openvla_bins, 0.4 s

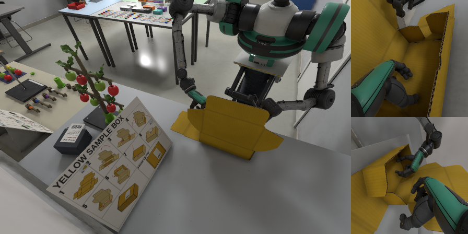R 117 7 791, -8 97 24, 91 16 -38, 37, tips 16 8 119, 17 76 108, 6 44 74, -10 40 66, -21 39 59. L 302 105 813, 9 65 76, 95 -28 13, 46, tips 15 -16 124, 23 -76 125, 6 -77 125, -9 -40 66, -21 -39 59. Base. Camera 1497, -6 -66 -75

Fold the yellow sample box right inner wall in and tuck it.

104 109 144 174 158 117 46 129 136 124 128 123 128 128 128 128 128 128 128 128 128 128 129 134 136 128 128 128 126 128 128 128 129 128 129 128 128 128 128 128 128 128 128 128 128 128 128
